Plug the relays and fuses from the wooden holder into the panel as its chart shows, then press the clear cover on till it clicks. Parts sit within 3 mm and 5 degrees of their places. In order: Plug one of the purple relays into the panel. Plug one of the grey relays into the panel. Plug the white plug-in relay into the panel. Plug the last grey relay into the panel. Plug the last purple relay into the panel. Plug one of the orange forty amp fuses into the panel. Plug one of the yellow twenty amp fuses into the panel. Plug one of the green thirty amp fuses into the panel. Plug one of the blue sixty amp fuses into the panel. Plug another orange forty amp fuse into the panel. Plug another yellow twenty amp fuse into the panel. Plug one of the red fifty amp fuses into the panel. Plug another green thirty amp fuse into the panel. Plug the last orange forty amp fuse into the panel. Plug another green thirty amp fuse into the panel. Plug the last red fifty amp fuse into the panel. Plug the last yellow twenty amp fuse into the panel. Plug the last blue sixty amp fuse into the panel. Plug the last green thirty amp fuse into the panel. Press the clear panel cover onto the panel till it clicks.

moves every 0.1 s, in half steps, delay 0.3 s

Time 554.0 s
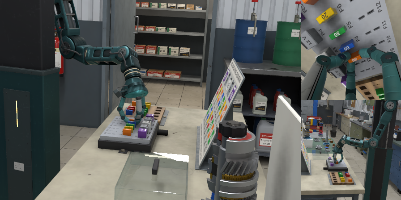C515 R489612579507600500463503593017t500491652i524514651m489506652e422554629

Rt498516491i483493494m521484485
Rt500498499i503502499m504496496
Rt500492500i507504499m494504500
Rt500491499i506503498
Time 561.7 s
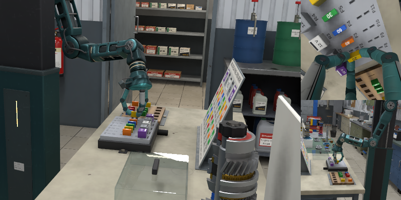C515 R490607586500600500463500593017t500489652i525514651m491505652e424553631

hold
hold
R498502501499496496500
R496504501499494492500
R498506501m521486485
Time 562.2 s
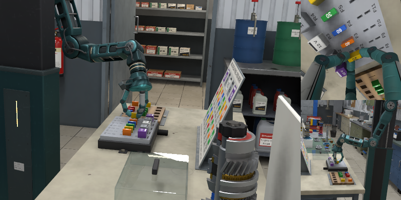C515 R490608586500600500463500593018t500489652i525514651m490506652e424553631

R499510503499500496500m521486485
R500512500m521486485
R500512500500500500500m521486485
R500512500501500497500t500518490i480488491m524485482
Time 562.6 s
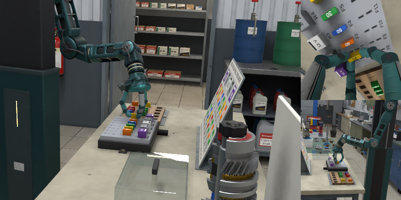C515 R490609586504600500461502592018t500489652i525514651m490506652e422554632

R499514503501500496500t500521488i477487489m526483479
R498516501501500496500t500523486i475485487m528482476
R498518501501500496500m528482476
R497520503501500496500m528482477
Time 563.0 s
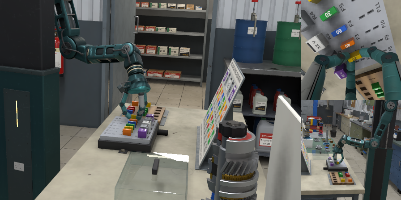C515 R490611586505600499461503592018t500489652i525514651m491505652e421554632

R497522503499500496500i476486488m528482477
Rm528482477
Rm528482477
R499510503i476486489m528482477
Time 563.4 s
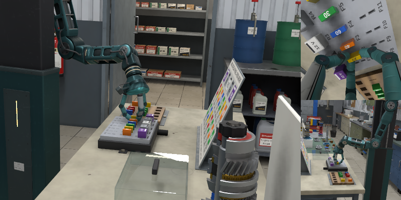C515 R490611586509600498461505592017t500489652i524514650m491505652e419555633

R501504502503500503500m528482477
R501502502502500506500m528482477
R500500500502500506500m528482477
Rm528482477
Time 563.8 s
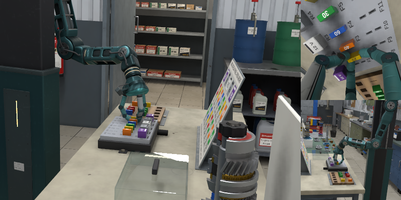C515 R490612586510599498461506592017t500489652i524514650m491505652e419555633

Rt499521488i479488491m525483480
Rt499517491i485491494m521485485
Rm521485485
Rt500497500i503502500m503498497
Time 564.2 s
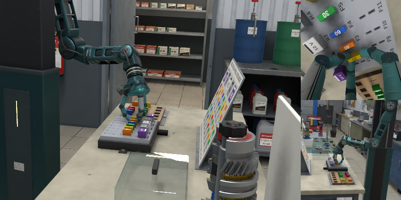C515 R490612586506600499461503592017t500489652i524514651m491505652e420555632

Rt500496500i508505500m494504500
Rt500495500i507504499
R500500500t500498499i508505499m494504499
Rt500500499i502501500m498501500
Rt500501500i500500501m501499500
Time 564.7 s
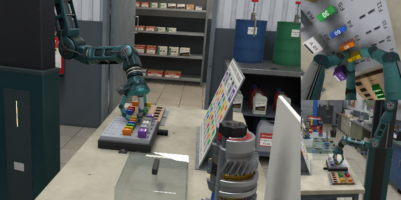C515 R490612587506600499461503592023t500486652i527516651m489506652e420555632

Rt500501501i498499502m502499501
Rt500500501
hold
hold
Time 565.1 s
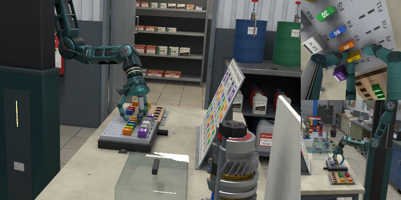C515 R490612587506600499461503592031t500484651i533519651m484509652e420555632

hold
R500490500
R499480503
R498464507
R498454518
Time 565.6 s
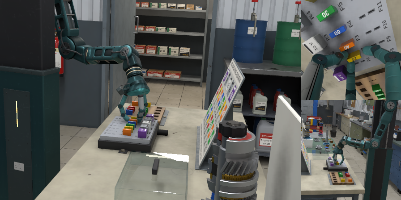C515 R490612586506600499461503592029t500484652i532518652m486508653e420555632

R495458548501500502500
R492474581
R490488601501502504500
R489498609502502506500
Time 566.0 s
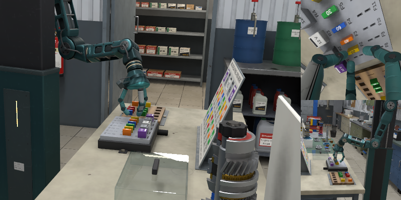C515 R490605588507600499461504592029t500484652i532518652m486508653e420555633

R488500614
R489500611501502504500
R490504607502502506500
R490508601
